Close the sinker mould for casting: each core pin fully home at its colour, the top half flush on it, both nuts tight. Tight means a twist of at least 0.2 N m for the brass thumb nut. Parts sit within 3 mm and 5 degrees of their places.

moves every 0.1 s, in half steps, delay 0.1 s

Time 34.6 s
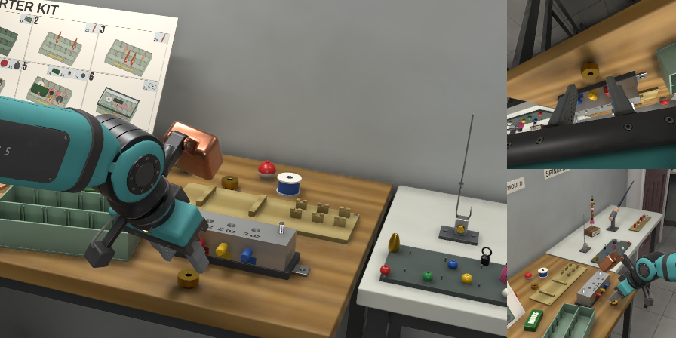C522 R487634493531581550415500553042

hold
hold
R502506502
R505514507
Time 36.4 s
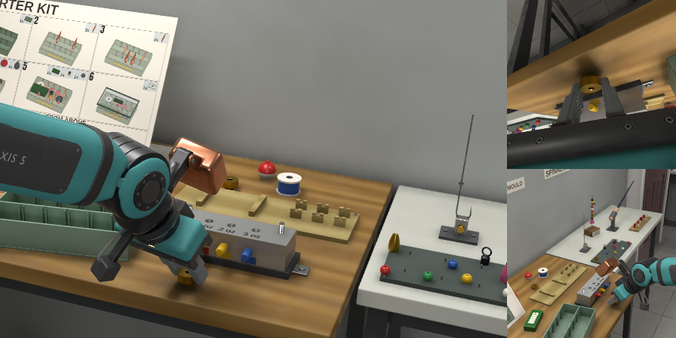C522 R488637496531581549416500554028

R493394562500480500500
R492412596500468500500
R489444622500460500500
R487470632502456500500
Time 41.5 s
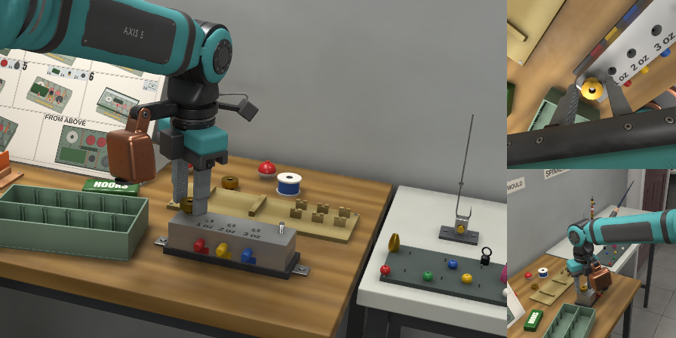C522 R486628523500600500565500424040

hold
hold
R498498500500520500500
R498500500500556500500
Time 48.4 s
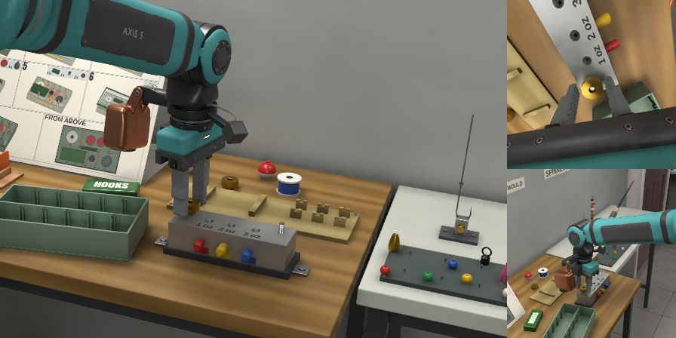C522 R486629523501600500460501408038

R500498498498382500500
R500498498500412502500
R500498498500444500487
R498498500500470500500
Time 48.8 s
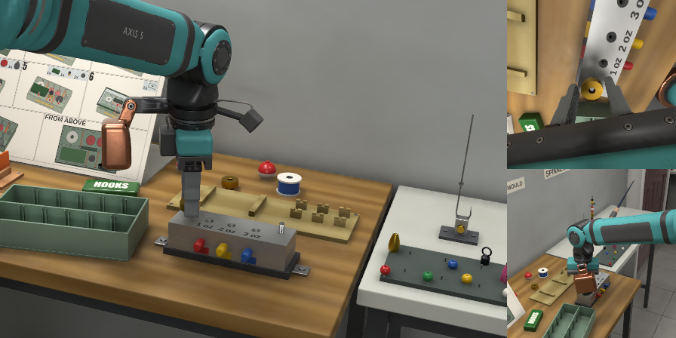C522 R486629523500600500523500403034

R498498500
hold
R498498500500514500500
R498498500500550500500
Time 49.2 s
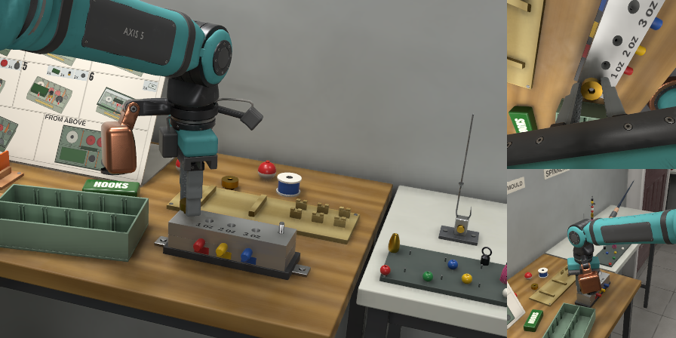C522 R486629522500600500528500404029

R498498500500588500500
R498498500500620500500
R498498500500638500500
R498498500500648500500
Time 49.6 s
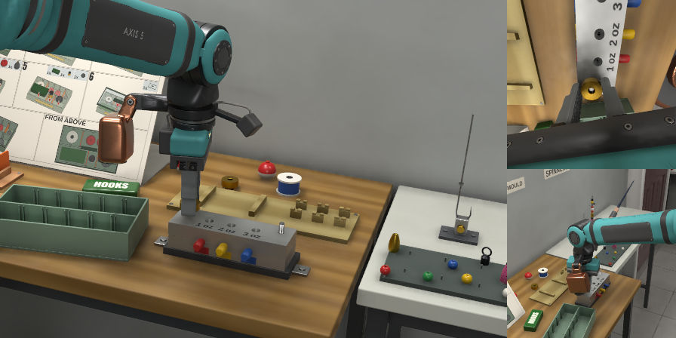C522 R486629522500600500485500401029

R498498500500652500500
R498498500500654500500
R498498500500654500500
R498498502502654500500
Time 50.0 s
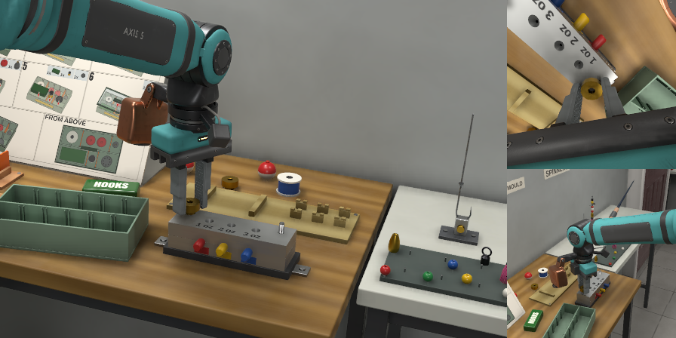C522 R486629522500600499419500441029

R498498502502654500500
R500498502502654500500
R500498502502654500500
R500498502502654500500
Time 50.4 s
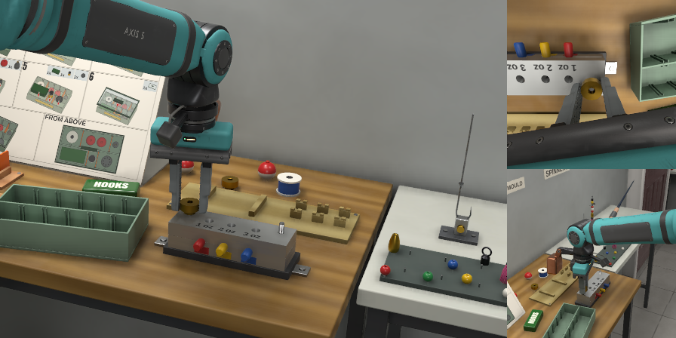C522 R486629522500600499402500518029

R500498502500654498500
R500498502500654498500
R500498502500654498500
R500498502500654498500
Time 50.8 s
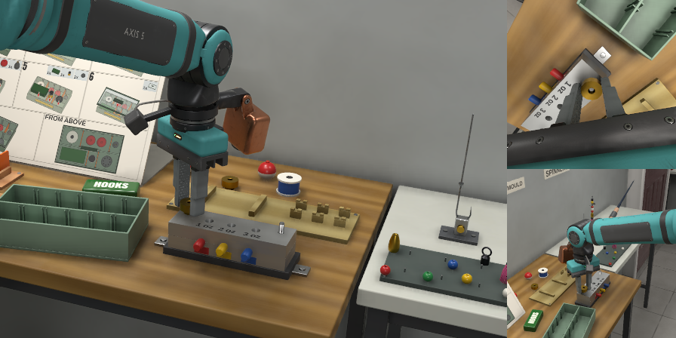C522 R485629522499600499454500589029

R500498500500654498500
R500498500500654498500
R500498500500654498500
R500498500500654500500
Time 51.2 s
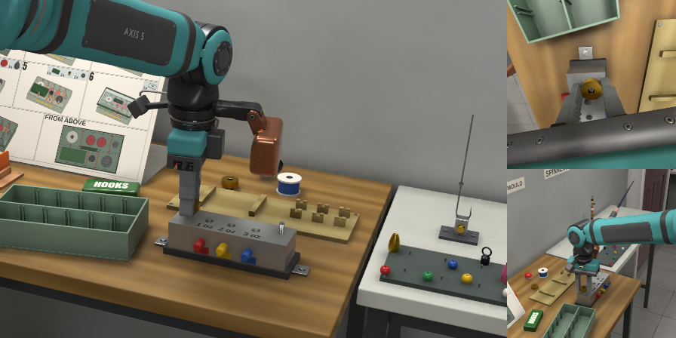C522 R485629522500600500533500594029

R500498500500654500500
R500498500500654500500
R500498500500654500500
R500498500500648500500
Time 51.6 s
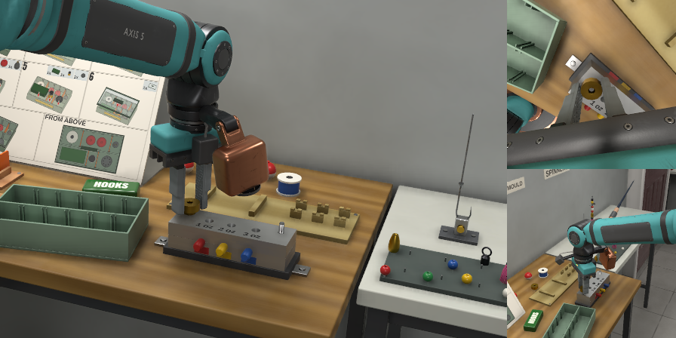C522 R486629523500600500591500541029

R500498500500628500500
R500498500500600500500
R500498500500564500500
hold
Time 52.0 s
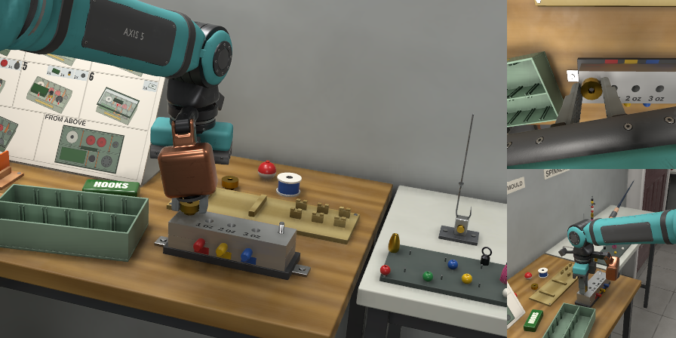C522 R486629523500600500599500484029

hold
hold
R500498500500504500500
hold
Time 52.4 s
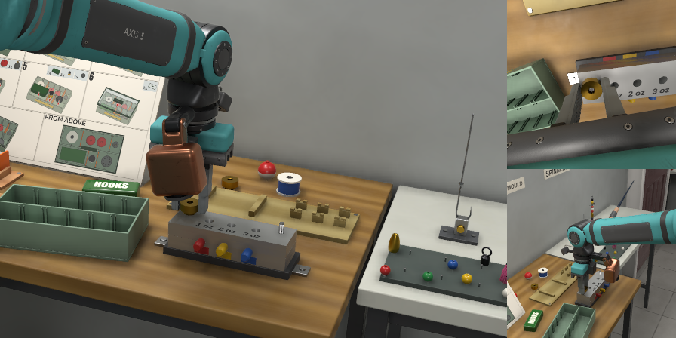C522 R486629523500600500597500478029

hold
R500498500500502500510
R500498500500500500509
R498498498
hold
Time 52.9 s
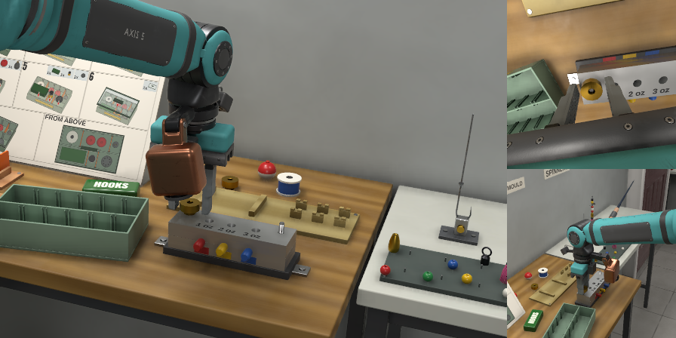C522 R486629523500600500597500477038

R498496498500490500500
R498496498500456500500
R500498498500418500500
R500498498500384500500
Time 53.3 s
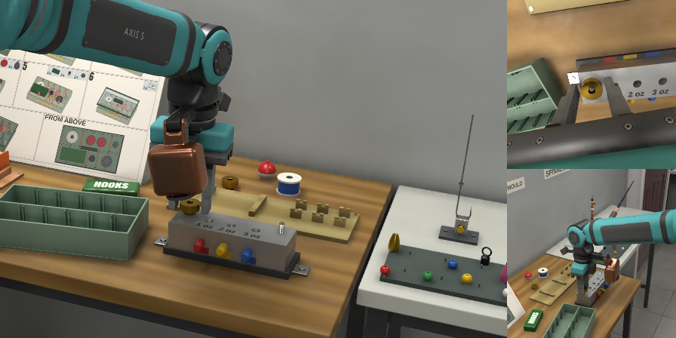C522 R486629523500600500599500488038

R500498498500362500500
R498498498500350500500
R498498498502346500500
R498498498502344500500
